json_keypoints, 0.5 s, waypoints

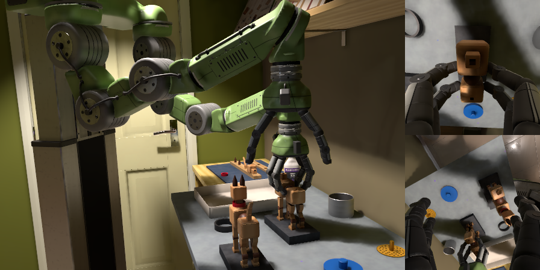R 598 -232 271, 0 0 -100, -99 -14 0, 126, tips 18 -74 147, 18 74 147, -18 74 147, -18 -74 147. L 565 21 126, -1 1 -100, 82 57 0, 36, tips 18 25 146, 18 -27 146, -18 -26 146, -18 25 146. Base. Camera 710 -972 436, -36 92 -16, 93 36 -5
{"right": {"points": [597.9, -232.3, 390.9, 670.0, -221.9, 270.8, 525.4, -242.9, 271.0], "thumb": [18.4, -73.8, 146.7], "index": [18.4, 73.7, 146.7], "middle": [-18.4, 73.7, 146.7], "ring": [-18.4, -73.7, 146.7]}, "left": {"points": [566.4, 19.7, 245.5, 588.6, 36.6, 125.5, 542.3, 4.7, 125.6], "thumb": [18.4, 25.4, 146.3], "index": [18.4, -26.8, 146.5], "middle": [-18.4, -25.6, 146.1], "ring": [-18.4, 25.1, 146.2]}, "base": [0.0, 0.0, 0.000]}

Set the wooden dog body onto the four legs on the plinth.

{"right": {"points": [597.8, -231.5, 391.1, 669.9, -221.2, 271.0, 525.3, -242.2, 271.2]}, "left": {"points": [566.3, 19.6, 240.3, 582.5, 32.3, 120.2, 548.3, 8.7, 120.3], "thumb": [18.4, 14.9, 143.8], "index": [18.4, -5.8, 140.9], "middle": [-18.4, -5.6, 140.6], "ring": [-18.4, 5.6, 141.2]}, "base": [-0.1, 0.2, 0.000]}
